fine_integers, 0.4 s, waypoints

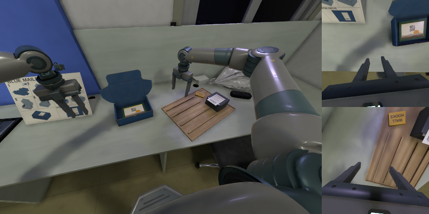R 677 -375 123, 0 0 -100, -92 -39 0, 111. L 587 226 214, 0 0 -100, 2 -100 0, 44. Base. Head -20 46. Camera 132 -28 612, 65 -24 -72, -34 -94 0
67744,-37537,12306,-26147,17403,101,11054,58738,22631,21435,31387,281,-20,4422,0,0,0,-3506,8003

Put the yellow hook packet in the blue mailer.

68852,-51414,11622,-27473,15243,5,10454,58736,22621,21441,31394,280,-23,4422,4,-14,-1,-3504,8002
